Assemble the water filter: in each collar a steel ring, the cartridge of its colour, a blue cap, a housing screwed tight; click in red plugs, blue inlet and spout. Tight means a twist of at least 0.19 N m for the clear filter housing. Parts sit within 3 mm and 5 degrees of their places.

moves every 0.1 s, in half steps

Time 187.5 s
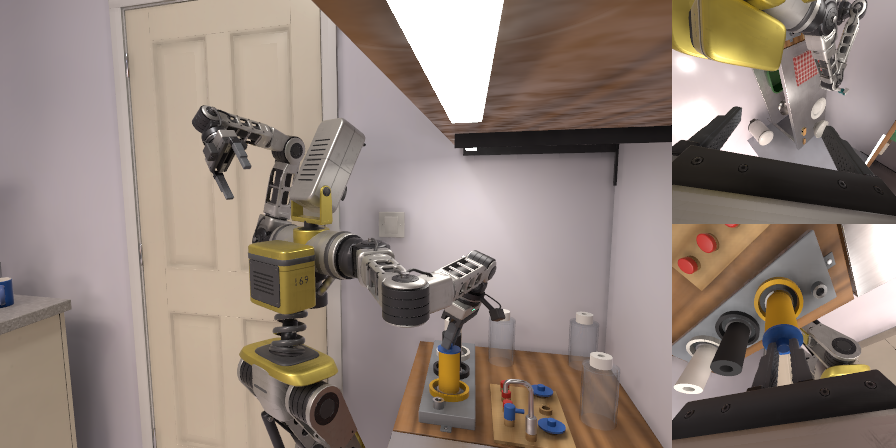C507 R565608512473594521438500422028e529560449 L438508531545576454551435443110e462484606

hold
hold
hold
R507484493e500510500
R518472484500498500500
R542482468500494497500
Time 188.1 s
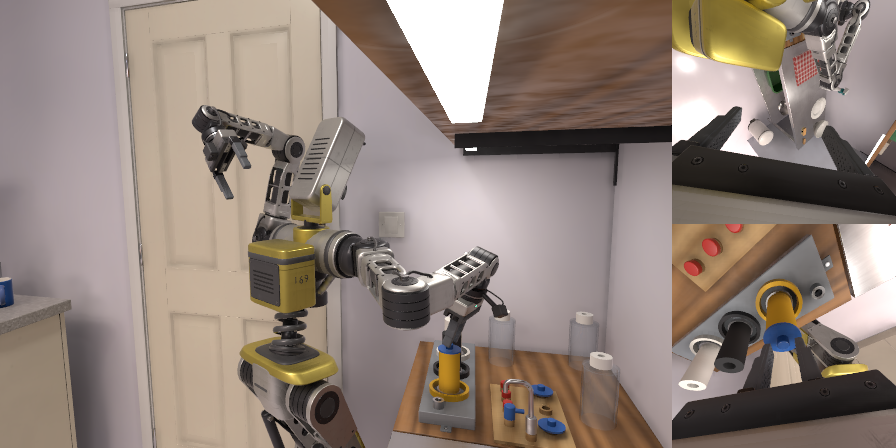C507 R567605511473594521438500421030e530561449 L438508531545576454551435443110e462483606

R563500453496490496500
R578514440494486494500e531494502
R585522432496482493500e538500507
R588526430494480492500e540504508
R590528428493480490508
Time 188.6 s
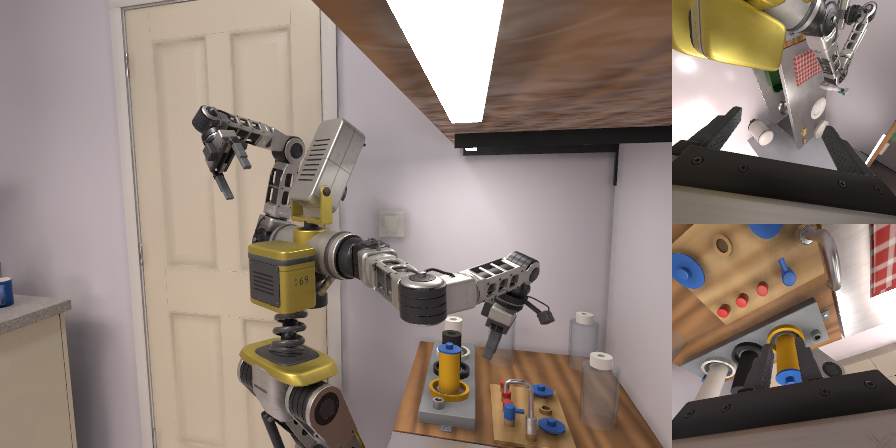C507 R585608497475596516448500415030e539560451 L438508531545576454551435443110e462484606

R590536431494480489500
R587544434496480490500
R578554440496482490500e544500515
R567564448496484490500e543504516
R546566464496488493500e531506514
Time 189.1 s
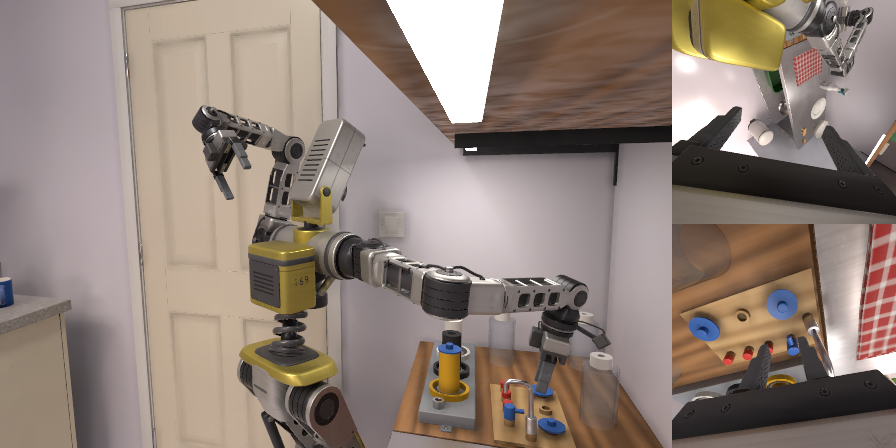C507 R607619481481598508463501407038e550559455 L438508531545576454551435443110e462484606

R525560480497492494500
R510538493
hold
hold
R500500500
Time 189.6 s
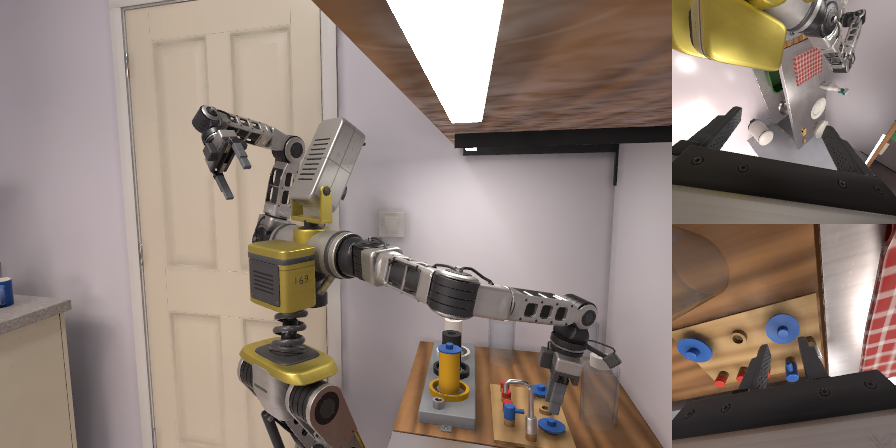C507 R612629477484598506468500405038e553559456 L438508531545576454551435443110e462484606

R500504500
R500520500
R499536501
R499542501
R500536500
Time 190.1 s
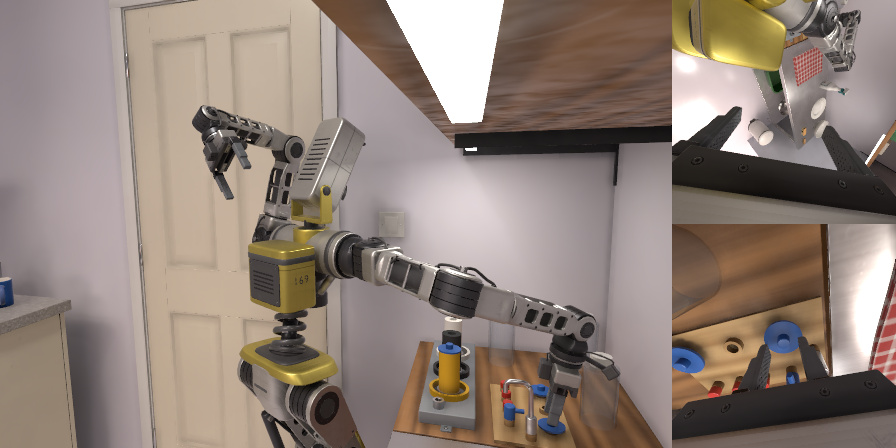C507 R612637477484598506468500405038e555559457 L438508531545576454551435443110e462484606

R500520500
hold
hold
R500500500500500500472
hold
hold
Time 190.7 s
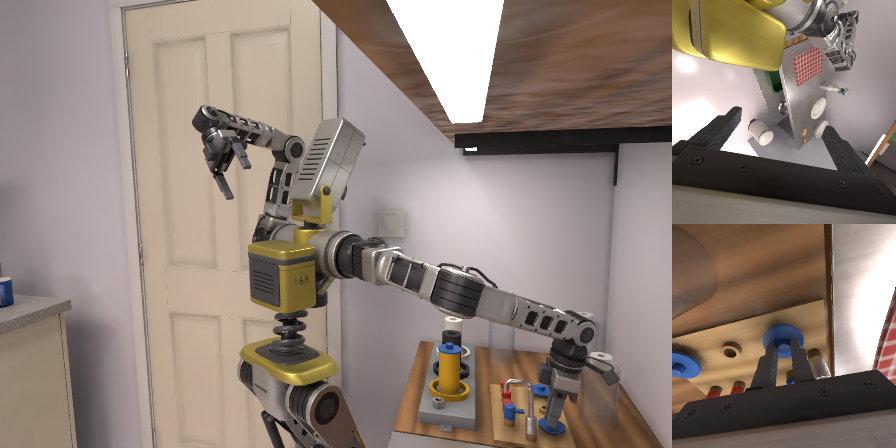C507 R612638477484598506468500405017e556559457 L438508531545576454551435443110e462484606

hold
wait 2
R499476501
R496454507
R485440524500498500500e477500489
R474438544500496500500e474506489
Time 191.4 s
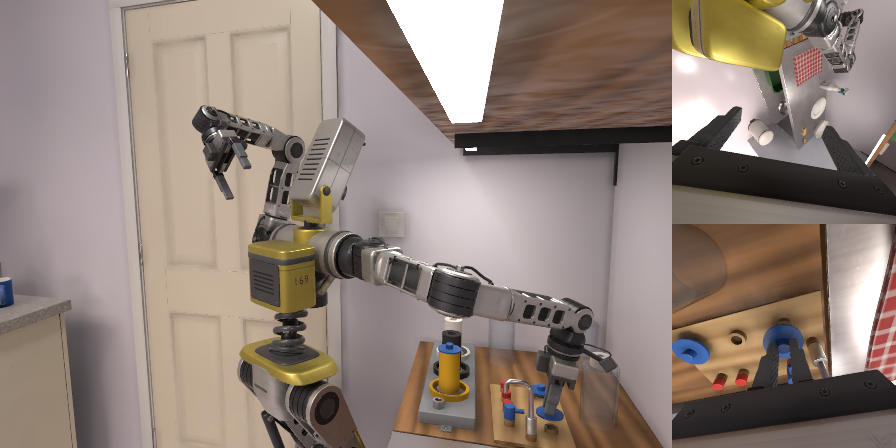C507 R611630480484599506469500405016e553559456 L438508531545576454551435443110e462484606

R463438564500494500500
R456442577501494501500
R452448581500494503500
R452450581500494503500
R450452583501492501500e510502504
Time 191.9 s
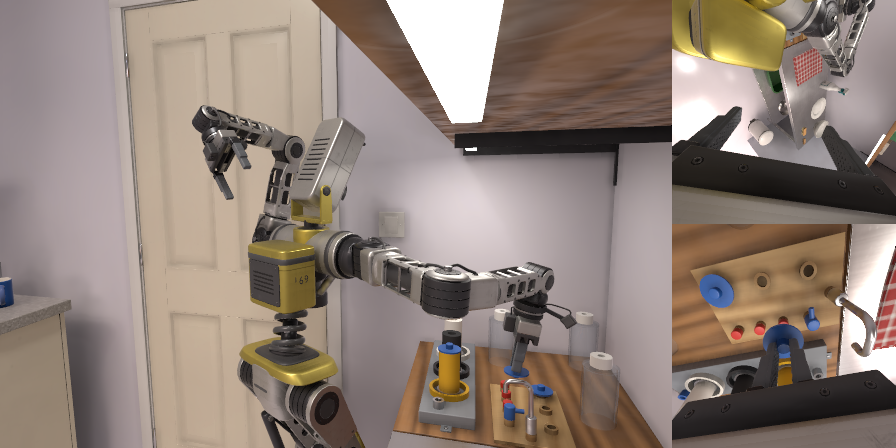C507 R600616497484599504473500404016e549558454 L438508531545576454551435443110e462484606

R450456586501492501500e516510507
R449458587500492500500
R450458588500492500500
R449462587501492501500
R449464587501492501500
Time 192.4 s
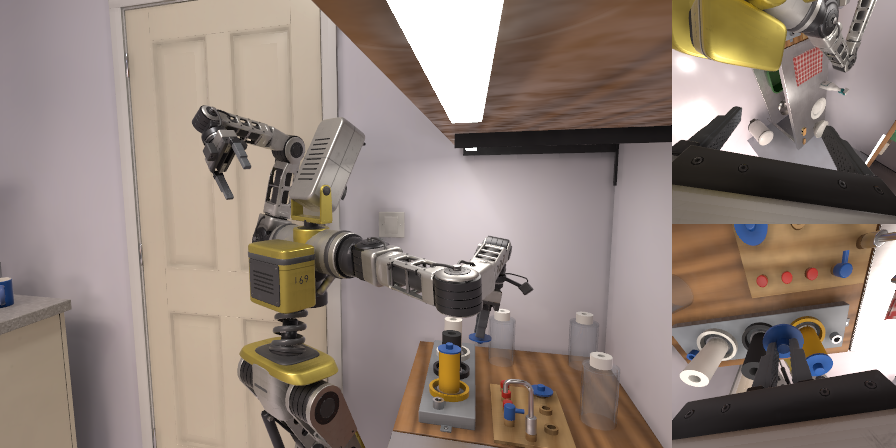C507 R585604521484599503481500402016e557558458 L438508531545576454551435443110e462484606

R452472584501494501500
R456484577501496501500
R467504557
R479518536500498500500
R490516519
